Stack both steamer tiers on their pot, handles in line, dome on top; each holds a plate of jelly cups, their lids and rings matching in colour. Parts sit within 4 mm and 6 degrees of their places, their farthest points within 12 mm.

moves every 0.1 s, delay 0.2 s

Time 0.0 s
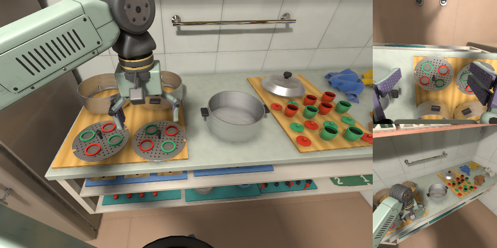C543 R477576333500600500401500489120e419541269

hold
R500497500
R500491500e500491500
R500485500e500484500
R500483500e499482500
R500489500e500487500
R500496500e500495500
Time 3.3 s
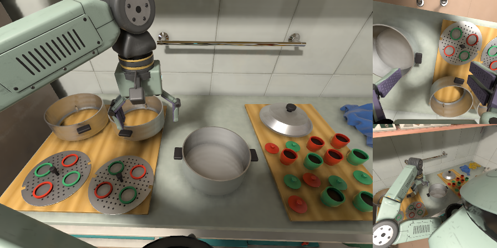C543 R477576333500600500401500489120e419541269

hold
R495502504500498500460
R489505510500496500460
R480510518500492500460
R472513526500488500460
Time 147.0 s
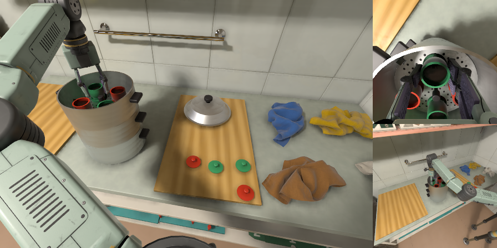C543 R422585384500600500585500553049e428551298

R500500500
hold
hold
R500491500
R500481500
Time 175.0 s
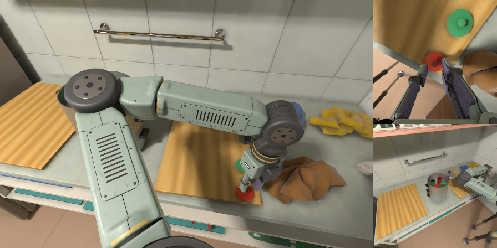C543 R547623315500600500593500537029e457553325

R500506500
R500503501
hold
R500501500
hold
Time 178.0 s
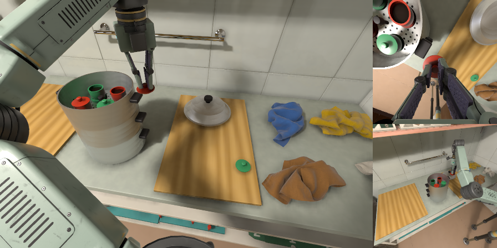C543 R469563364501600499593499537012e429540292

R457509528
R462515524
R475520516
R490520508
R498513503
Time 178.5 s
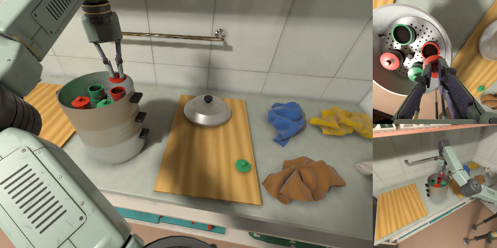C543 R445565378501600499593499537012e432541297

hold
hold
hold
R500504501
R500509501
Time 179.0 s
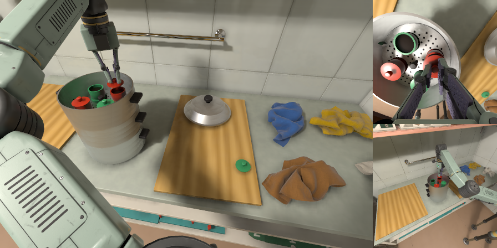C543 R443570380500600500593500537012e431544298

R500512500
R500512500
R500510500
R499508500500500500516
hold
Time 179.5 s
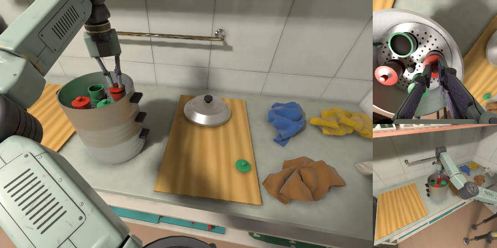C543 R443575380500600500593500537012e429546297

R500501500
hold
hold
hold
hold
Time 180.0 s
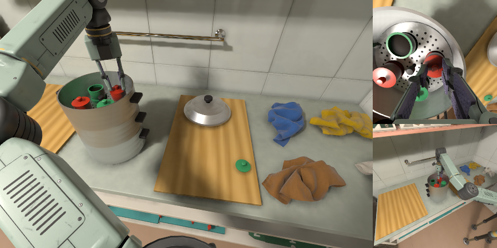C543 R443577380500600500593500537028e429547297

hold
R500491500
R502482500
R513476496
R525475491
R538482485
R548492482
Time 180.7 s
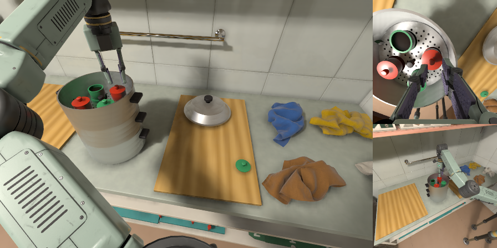C543 R446569379500600500593500537028e431544297

R551500481
R551504481
R549512481
R548519482
R547525483
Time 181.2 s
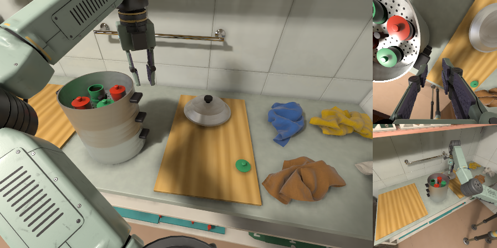C543 R472567369499600500593501537028e432540296

R546527483e502508509
R546528483e504509512
R546528483
R546528483
R545528483
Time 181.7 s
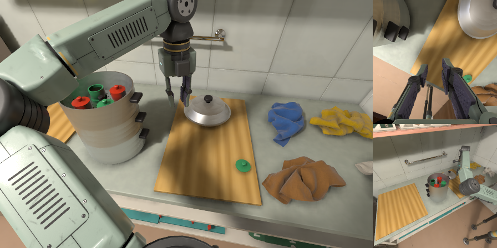C543 R497580360499600500593501537028e433542299

R545527484
R546528484
R546528483e520507523
R546528483e521520529
R545528483e525521530
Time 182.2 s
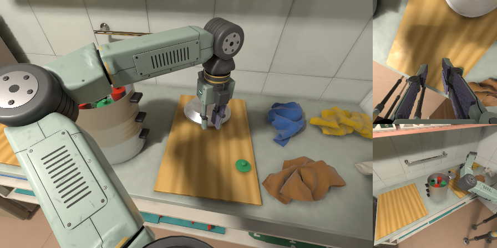C543 R522595351499600500593501537028e441543308

R546528483e529513527
R542528484e529508522
R537529486
R525527491
R513520495
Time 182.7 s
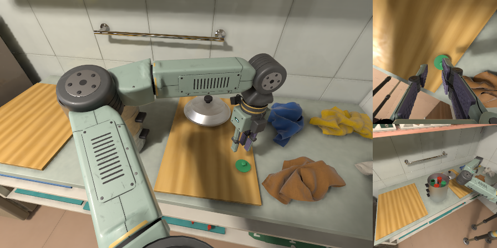C543 R545611341499600500593501537028e456550323

R504510499
R501503500
hold
hold
R499506500
R499513500
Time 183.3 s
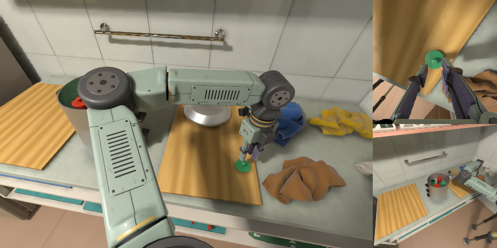C543 R551618340500600500593500537028e461553327

R499519500
R500521500
R500518500
R500513500500500500480
R500507500
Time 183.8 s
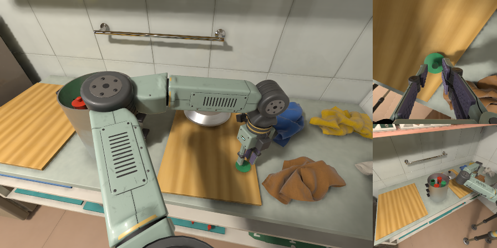C543 R551625340500600500593500537028e461556328

R500504500
hold
hold
hold
hold
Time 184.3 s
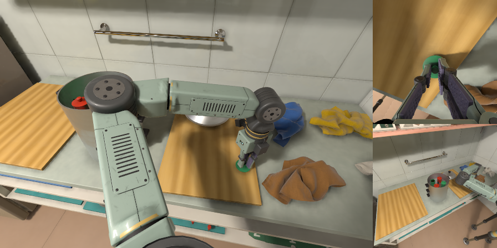C543 R551630340500600500593500537013e461558328

R500499500500500500495
hold
R500500500500500500504
hold
R499496500
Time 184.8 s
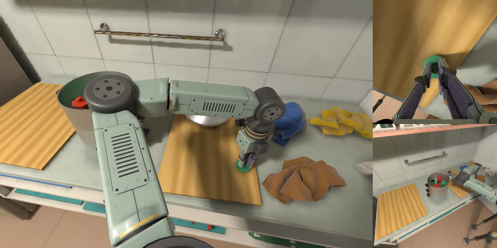C543 R551629340500600500593500537012e461558328

R499487500
R492477503
R479468507
R467464511
R461465513e469492478
R458468514
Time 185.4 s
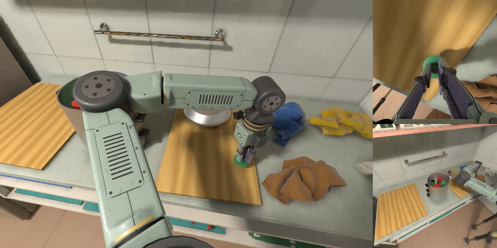C543 R546620341500600500593500537012e457554325

R457469515
R457469515
R457469514
R457469515
R457468515
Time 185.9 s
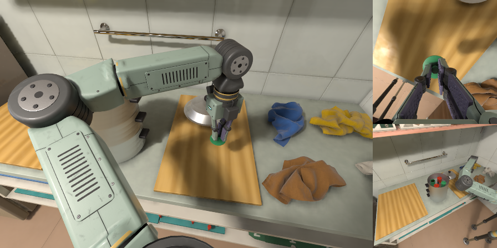C543 R524602349501600500593500537012e441549312

R457468515
R457469515
R458469515e491496487
R457469515
R457469515
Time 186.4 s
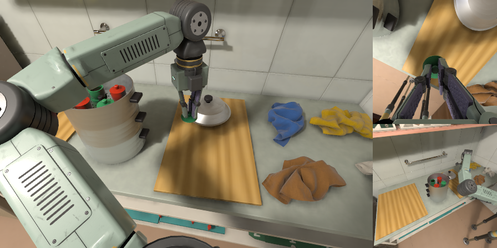C543 R500585357501600500593500537012e433546301

R457469515
R456470516
R454474516
R452481517
R449488518
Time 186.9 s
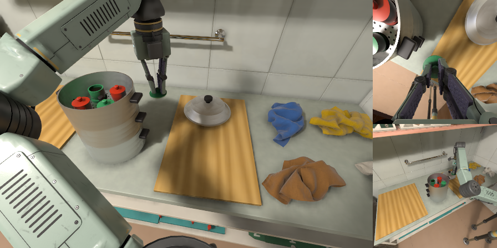C543 R477568365501600500593500537012e431542296

R448495518
R446499518
R448501518
R448501519
R450505519
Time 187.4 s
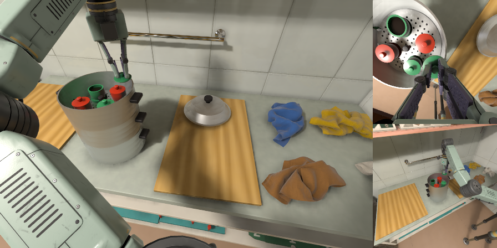C543 R450562374501600499593499537012e431541296

R454512517
R465518513
R481521508
R494516504
R499508502
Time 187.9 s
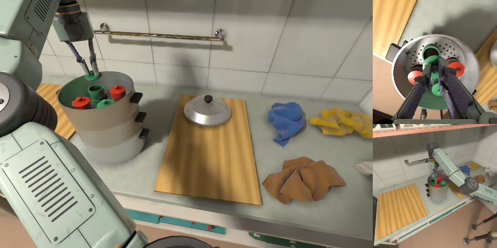C543 R425566383501600499593499537012e435543302

hold
R500500500
hold
R500502500
R500507500
R499511500
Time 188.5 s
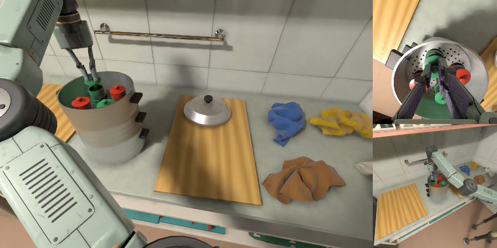C543 R423570384500600500593500537012e433545302

R499512500
R499511500
R500510501
R500507500500500500516
hold
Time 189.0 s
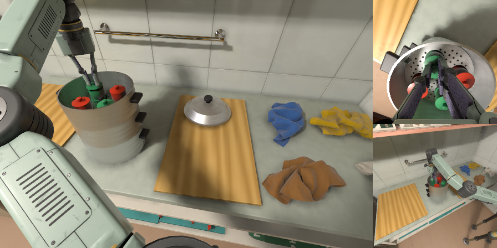C543 R422575384500600500593500537012e431548300

hold
hold
hold
hold
hold
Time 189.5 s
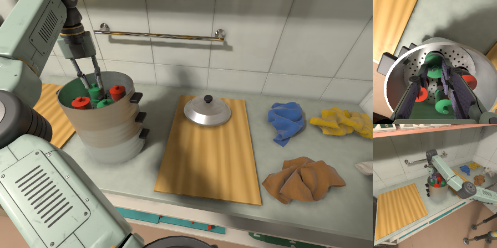C543 R422577384500600500593500537029e430549300

hold
R500491500
R502481501500500500530
R512473503501500500500
R523472507
R538479511502500501500
R549490514502500502500
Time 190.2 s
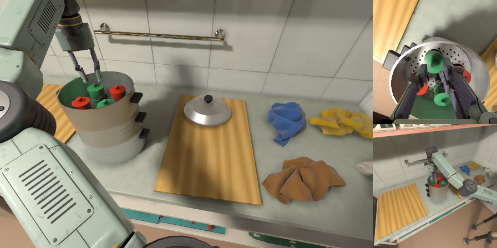C543 R424570384500600500593500537033e433545302

R554497515503500501500
R555500515503500501500
R555502515503500501500
R555504516
R553511515502500500500
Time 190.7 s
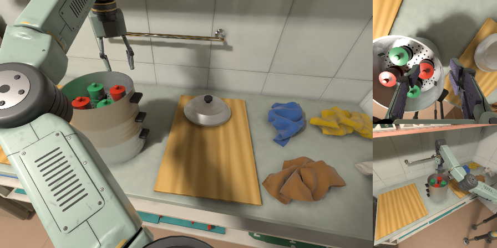C543 R449564391498600505593500537059e440542307

R550518514503500501500
R546525513503500501500
R545530513503500500500
R545533513503500500500
R543533512503500501500
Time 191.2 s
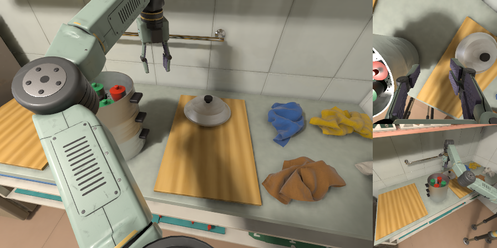C543 R477572399495599509593501538059e449544315

R544533512503500501500
R543533513503500500500
R544532514503501500500
R544530515502500501500
R544526518502500501500
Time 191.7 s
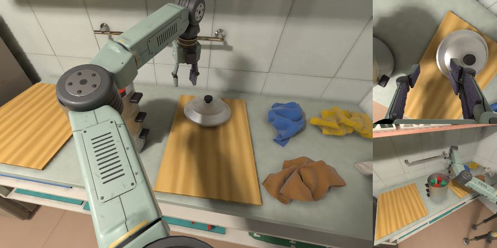C543 R501590406494599514593500538059e457551324

R543522520
R532514517
R520508511
R509503506
R502501502
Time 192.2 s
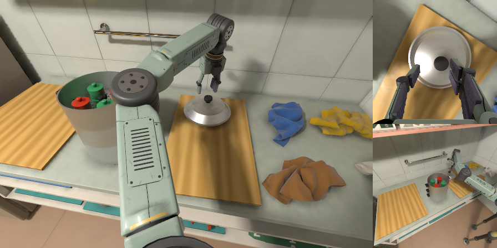C543 R523603415493598516593501537059e475557333

hold
hold
R500506500
R499513500
R499521500
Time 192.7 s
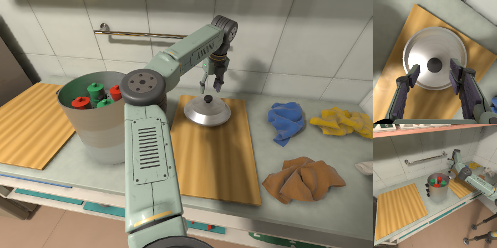C543 R526604416493598517593500537059e478558334

R499523501
R500520500
R500513500500500500465
R500507500
R500504500
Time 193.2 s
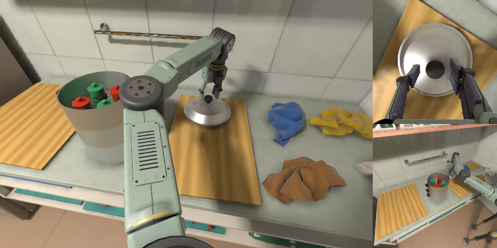C543 R526613416493598517593500537059e476562334

hold
hold
hold
hold
hold
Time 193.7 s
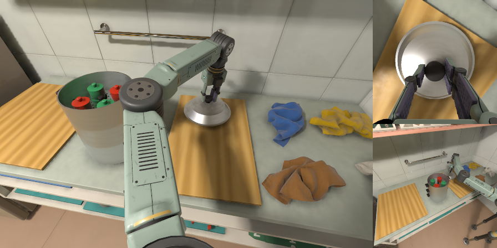C543 R526616416493598517593500537038e475563334

hold
R500492500
R500482499
R499467497
R496455494
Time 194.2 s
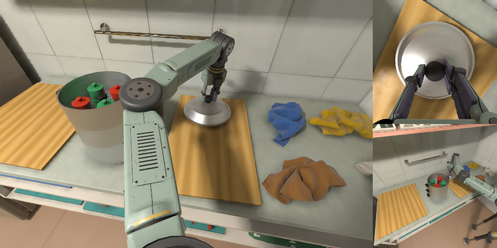C543 R526615416493598517593500537037e476563334

R489453485
R483456476
R480459472
R480459470
R479460469e475483482
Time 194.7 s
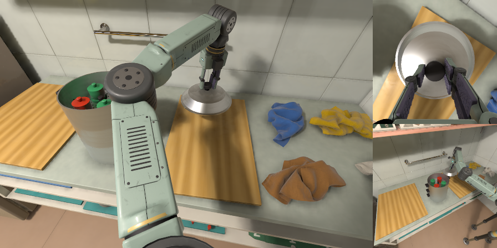C543 R521594410493598517593500537037e471552330

R479461470
R478460471
R477460473
R472460478
R467461483
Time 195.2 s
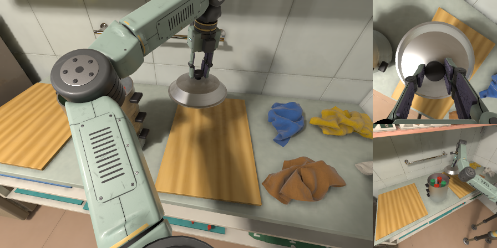C543 R510572394493598517593500537037e458541320

R463465487
R459470489
R454477490
R450484489
R449492488
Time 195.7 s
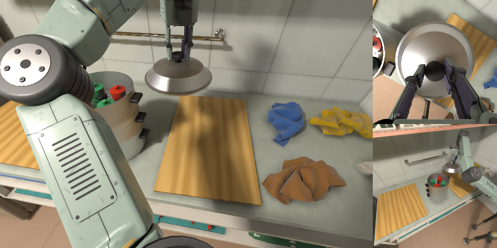C543 R492553385493598517593500537037e449533309

R448497488
R448500488
R447500488
R449499488
R449499488e484508483
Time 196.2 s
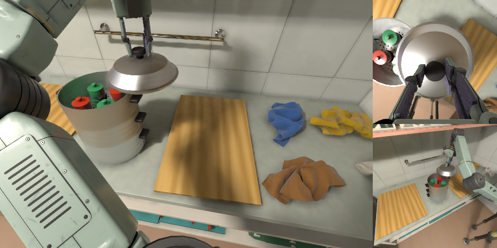C543 R464548379493598517593500537037e437534297

R449500488
R453502490
R465504492
R480505495
R491504498
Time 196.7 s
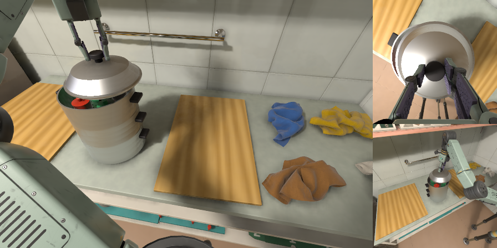C543 R437548373493598517593500537037e429537288

hold
hold
hold
hold
hold
R501499500
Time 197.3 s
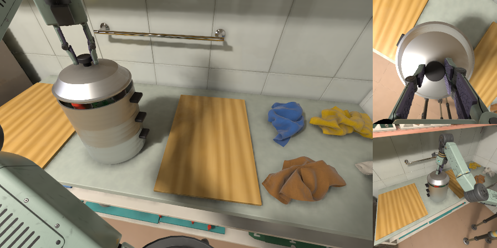C543 R431550372493598517593500537037e427538286

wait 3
R500503500
R500507500
R500510500
R500510499
R500508499
R499507500500500500531
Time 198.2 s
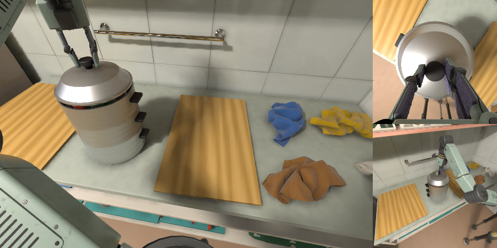C543 R431553372493598517593500537037e426540285

R500504500
hold
R500500500
hold
hold
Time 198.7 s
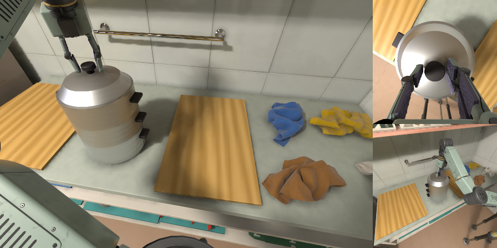C543 R431556372493598517593501537051e424541284

hold
hold
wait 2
R500493500
R501486499
R504480492
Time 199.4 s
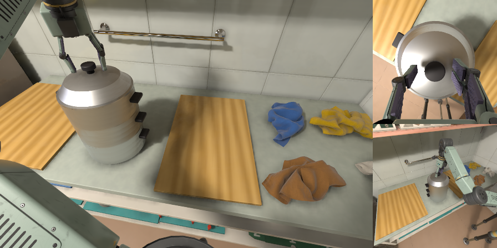C543 R431556372493598517593500537068e424541284

R506478483500500500522
R511483471
R516491461
R517497458
R516500460
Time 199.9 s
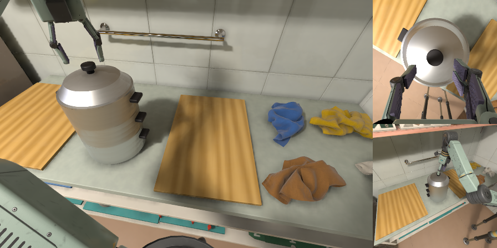C543 R434547365493598517593500537075e425537280

R512501470
R508501481
R504500492
R501500497
hold
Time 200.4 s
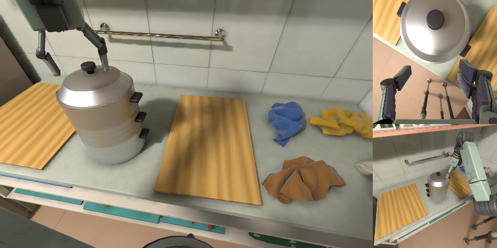C543 R441546347492598518593501537090e420538267

hold
hold
hold
hold
hold
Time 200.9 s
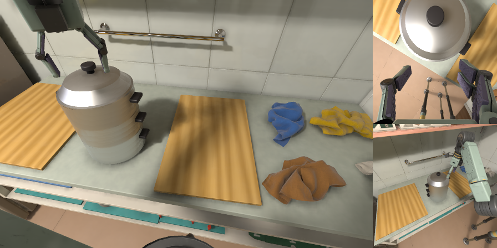C543 R441546346493598517593500537090e420538266

hold
hold
hold
hold
hold
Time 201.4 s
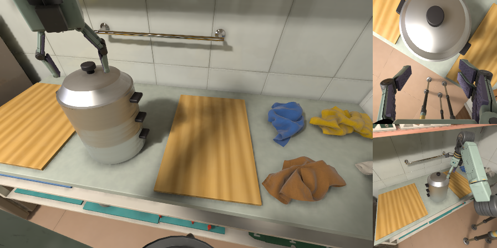C543 R441546346493598517593500537090e420538266

done
